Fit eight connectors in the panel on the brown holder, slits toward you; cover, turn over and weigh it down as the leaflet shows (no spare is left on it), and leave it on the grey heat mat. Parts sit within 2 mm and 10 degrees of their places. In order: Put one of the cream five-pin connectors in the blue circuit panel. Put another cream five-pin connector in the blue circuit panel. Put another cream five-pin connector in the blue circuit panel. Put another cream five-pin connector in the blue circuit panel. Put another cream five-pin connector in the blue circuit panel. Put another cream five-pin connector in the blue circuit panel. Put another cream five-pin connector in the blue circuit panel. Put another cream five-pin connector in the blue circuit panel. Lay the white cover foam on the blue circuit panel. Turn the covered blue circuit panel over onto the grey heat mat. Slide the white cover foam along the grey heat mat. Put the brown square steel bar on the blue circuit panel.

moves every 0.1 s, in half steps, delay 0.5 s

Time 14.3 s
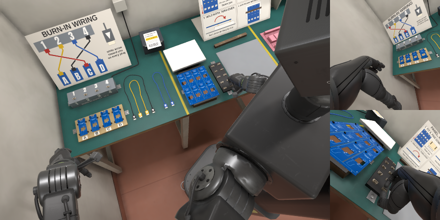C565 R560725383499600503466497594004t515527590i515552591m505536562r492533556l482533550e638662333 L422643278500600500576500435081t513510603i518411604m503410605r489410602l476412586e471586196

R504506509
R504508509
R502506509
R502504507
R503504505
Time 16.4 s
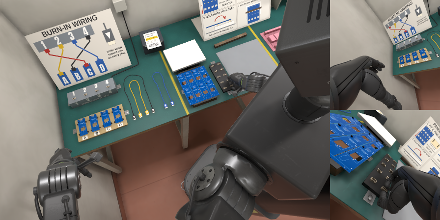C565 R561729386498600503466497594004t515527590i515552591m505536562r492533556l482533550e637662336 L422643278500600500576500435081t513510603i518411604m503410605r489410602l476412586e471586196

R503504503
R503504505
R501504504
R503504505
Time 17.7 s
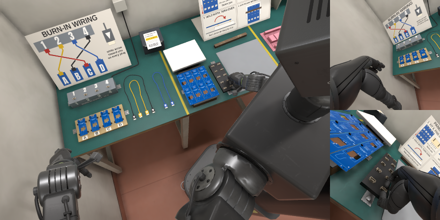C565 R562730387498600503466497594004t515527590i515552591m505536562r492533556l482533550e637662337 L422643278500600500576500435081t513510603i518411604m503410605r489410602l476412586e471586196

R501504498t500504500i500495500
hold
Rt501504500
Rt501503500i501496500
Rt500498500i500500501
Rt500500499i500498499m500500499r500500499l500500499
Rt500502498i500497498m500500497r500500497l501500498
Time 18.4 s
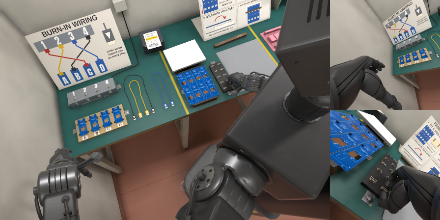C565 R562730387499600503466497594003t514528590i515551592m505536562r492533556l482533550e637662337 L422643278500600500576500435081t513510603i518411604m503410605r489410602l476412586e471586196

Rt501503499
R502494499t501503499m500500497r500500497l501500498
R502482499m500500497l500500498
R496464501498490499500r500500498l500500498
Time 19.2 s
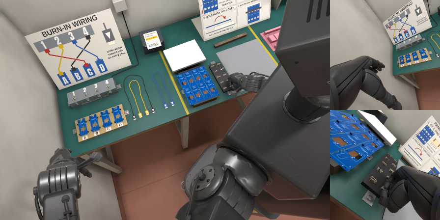C565 R562730387499600503466497594000t515531589i516547591m505536559r492533553l483533548e637663337 L422643278500600500576500435081t513510603i518411604m503410605r489410602l476412586e471586196

R435476500478384477500t500504499m500501499
R437480502481380478500
R437482502488378484500r500501499l500501499
R435486500492378491500
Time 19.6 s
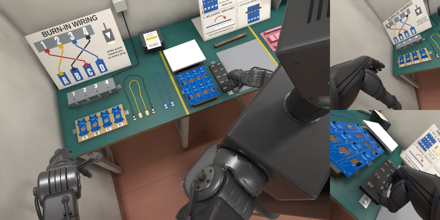C565 R559722387501600501453500588000t515531590i516546591m505536556r492533550l482533546e640659345 L422643278500600500576500435081t513510603i518411604m503410605r489410602l476412586e471586196

R432490499495378496500
R428494496496376499500
R426498495498374501500
R428500496494376507500e397546518
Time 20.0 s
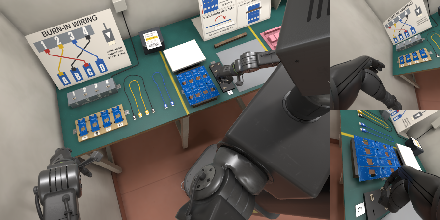C565 R549718386516599496410517541000t514531590i516546591m505537555r492534549l482534544e634648378 L422643278500600500576500435081t513510603i518411604m503410605r489410602l476412586e471586196

R434502497487378515500e399540512
R438504497479380521500e396518522
R444508500474382526500e387494536
R445512503471382529500e374478540
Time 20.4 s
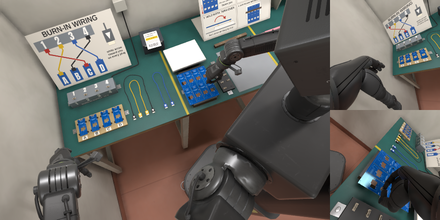C565 R537716387521597507407522470000t514531590i516546591m505537554r492535548l482535544e620646391 L422643278500600500576500435081t513510603i518411604m503410605r489410602l476412586e472586196

R448514506469384528500e359470532
R455520505472402525500e369476514
R469532506480434517500e396488499
R483534501491466510500e434500491
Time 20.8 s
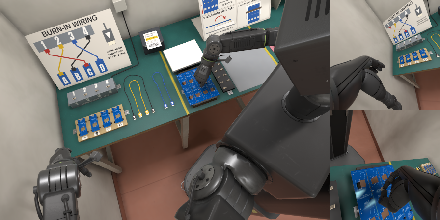C565 R525717386507599512451514414000t514531590i516546591m505537554r492535548l482535544e602653395 L422643278500600500576500435081t513510603i518411604m503410605r489410602l476412586e472586196

R496524501
hold
hold
hold
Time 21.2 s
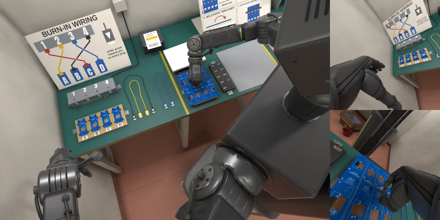C565 R515720386488599491516493402000t514531590i516546591m505537554r492535548l482535544e580649401 L422643278500600500576500435081t513510603i518411604m503410605r489410602l476412586e472586196

hold
R503502497
R504504495
Re494494505
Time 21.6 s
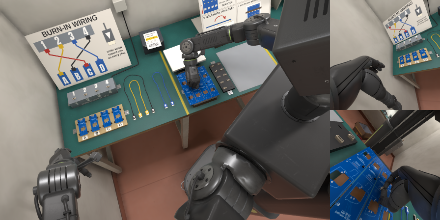C565 R513725387486598485531490405000t514531590i516546591m505537554r492535548l482535544e572649399 L422643278500600500576500435081t513510603i518411604m503410605r489410602l476412586e472586196

R505502497
Re491488508
R503500497
R503500497
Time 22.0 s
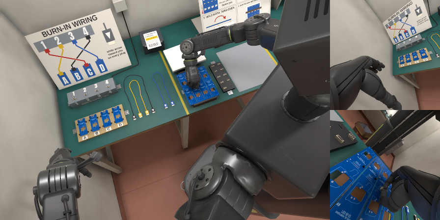C565 R513725386486598486531490405000t514531590i516546591m505537554r492535548l482535544e572649399 L422643278500600500576500435081t513510603i518411604m503410605r489410602l476412586e472586196

Re493490504
R504500501
R505500504
Re494490505
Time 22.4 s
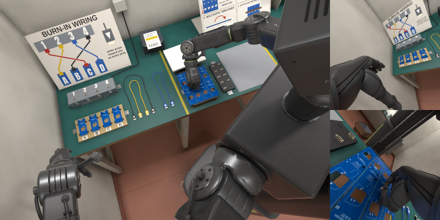C565 R513725386486598486531491405000t514531590i516546591m505537554r492535548l482535544e572648400 L422643278500600500576500435081t513510603i518411604m503410605r489410602l476412586e472586196

R506500502
R504502501e490488505
Re491492504
hold
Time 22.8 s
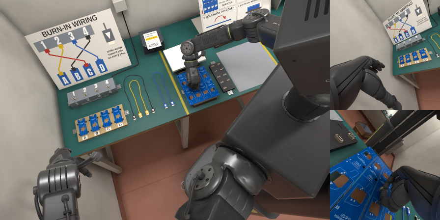C565 R513726386486598486531491405000t514531590i516546591m505537554r492535548l482535544e571646401 L422643278500600500576500435081t513510603i518411604m503410605r489410602l476412586e472586196

Rt502504498
hold
hold
hold
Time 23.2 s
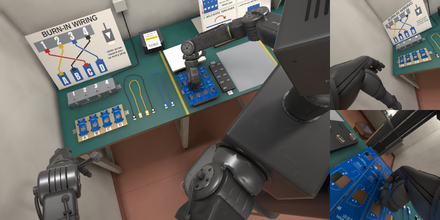C565 R514726386486598486531491405000t514531590i516546591m505537554r492535548l482535544e570645402 L422643278500600500576500435081t513510603i518411604m503410605r489410602l476412586e472586196

hold
hold
R502498499
hold
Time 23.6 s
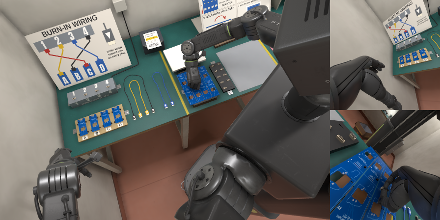C565 R514726386486598486531490405000t515531590i516546591m505537554r492535548l482535544e570644402 L422643278500600500576500435081t513510603i518411604m503410605r489410602l476412586e472586196

hold
hold
Rt500502499i500498499
R502500499t499500500i500499500
Rt500499500i500501500
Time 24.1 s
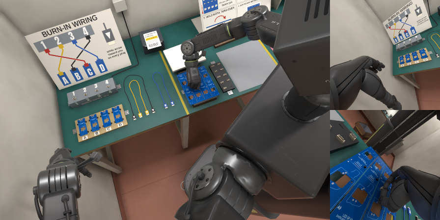C565 R514726386486598486531490405000t515531590i516546591m505537554r492535548l482535544e570644402 L422643278500600500576500435081t513510603i518411604m503410605r489410602l476412586e472586196

Rt500498500i500502500
Rt501498500i500503500
Rt501497500i500503500
Rt500498500i499504500m500500502r500500502l500500501
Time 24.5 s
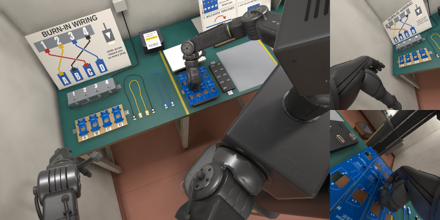C565 R514726386486598486531491405000t515531590i516546591m505537554r492535548l482535544e570644402 L422643278500600500576500435081t513510603i518411604m503410605r489410602l476412586e472586196

hold
hold
hold
R502490501l500499501
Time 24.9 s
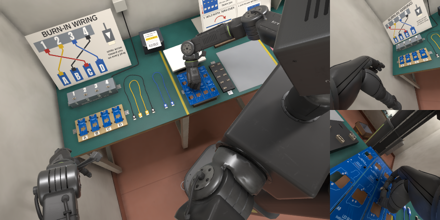C565 R514726386486598486531491405002t515529590i516548592m505537554r492535548l482535544e570644402 L422643278500600500576500435081t513510603i518411604m503410605r489410602l476412586e472586196

R502474501e500478513
R510462501506516495500m500499502r500499501l500500501e520462525
R523460499516544488500m500499504r500499503l500500501e554456530
R537468501527572481500m500500504r500498503l500500501
R546474501534594477500m500499503l500500501
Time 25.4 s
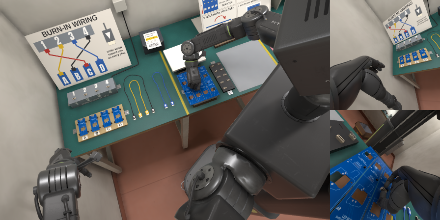C565 R514726386486598486531491405005t515527590i515552592m505537556r492535550l482535545e570644402 L422643278500600500576500435081t513510603i518411604m503410605r489410602l476412586e472586196

R549480502539604474500m500500502r500500503l501499503
R548484500539610474500m500500502l501499503
R550486500534612477500l501499503
R551488503522614481500
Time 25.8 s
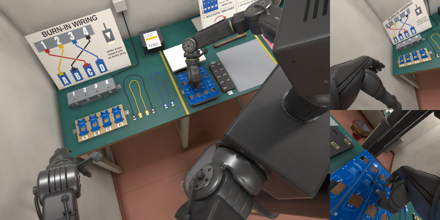C565 R515721386488599491522494403005t515527590i515552592m505536558r492534551l481534546e574639406 L421643278500600500576500435081t513510603i518411604m503410605r489410602l476412586e472586196

R556490508512618487500
R563496512504620493500
R567498513501620498500
R569500514500620500500
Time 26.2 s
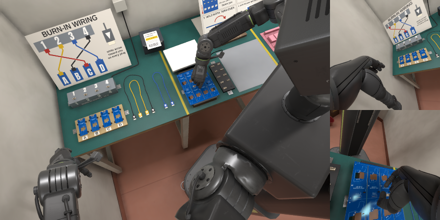C565 R524718388506598516465517408005t515527590i515552592m505536562r492533555l482533549e588631409 L422643278500600500576500435081t513510603i518411604m503410605r489410602l476412586e472586196

R568504511503620505500
R564508510507620510500
R560510507515618519500
R555512506521616527500
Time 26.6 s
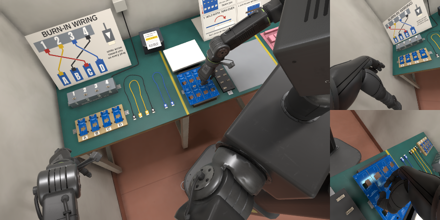C565 R534716388527595515417531453005t515527590i515552592m505536562r492534556l482533550e601627408 L422643278500600500576500435081t513510603i518411604m503410605r489410602l476412586e472586196

R551516503526614531500e524522482
R548518501530612534500e505540485
R546524501526596531500e493546488
R548532506520568523500
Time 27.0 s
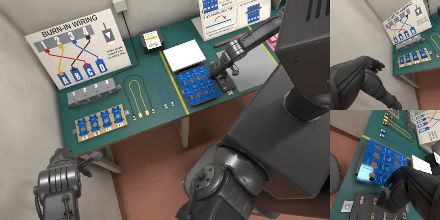C565 R545717390529596495407529520005t515527590i515552592m505536562r492534556l482533550e615626404 L422643278500600500576500435081t513510603i518411604m503410605r489410602l476412586e472586196

R541532508511538512500
R527522506505518504500
hold
R504502499
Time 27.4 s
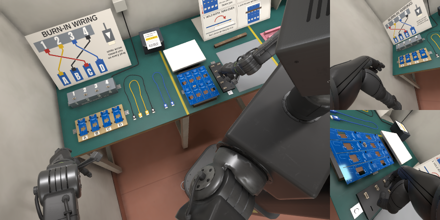C565 R554719391509599495439509578005t515527590i515552592m505536562r492534556l482533550e620628400 L422643278500600500576500435081t513510603i518411604m503410605r489410602l476412586e472586196

hold
hold
R495510511
R488522519
